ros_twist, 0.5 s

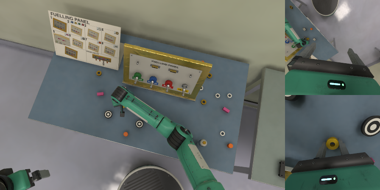R 688 -125 15, -1 -2 -100, 17 99 -2, 41. L 441 239 633, 0 0 -100, 0 100 0, 110. Base. Camera 371 -102 1324, 24 -11 -97, -42 -91 0

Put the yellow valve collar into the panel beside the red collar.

right_twist: {linear: {x: -0.050, y: -0.075, z: 0.129}, angular: {x: -0.25, y: -0.37, z: -0.19}}
right_gripper: {position: 0.031}
left_twist: {linear: {x: 0.000, y: 0.001, z: 0.000}, angular: {x: 0.00, y: 0.00, z: 0.00}}
left_gripper: {position: 0.110}
cmd_vel: {linear: {x: 0.000, y: 0.000}, angular: {z: 0.000}}
